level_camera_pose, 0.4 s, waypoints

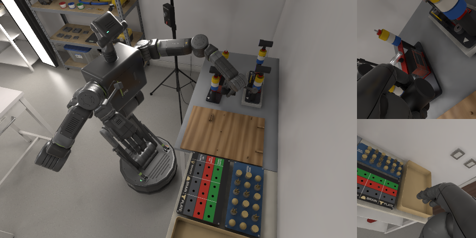R -209 677 431, 0 100 0, 84 0 -54, 96, tips 15 -12 123, 21 106 124, 4 106 125, -13 107 122, -28 104 102. L 256 927 899, -26 96 7, -27 0 -96, 12, tips 15 -32 123, 24 -59 125, 8 -59 125, -10 -42 56, -22 -42 51. Base. Camera 1126, -4 79 61, 100 5 0
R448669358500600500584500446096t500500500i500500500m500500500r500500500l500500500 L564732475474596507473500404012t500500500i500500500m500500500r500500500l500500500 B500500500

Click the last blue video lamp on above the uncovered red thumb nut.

R448669358500600499584500446096 L565708487474596508472500404000t506463482i497520492m497520488
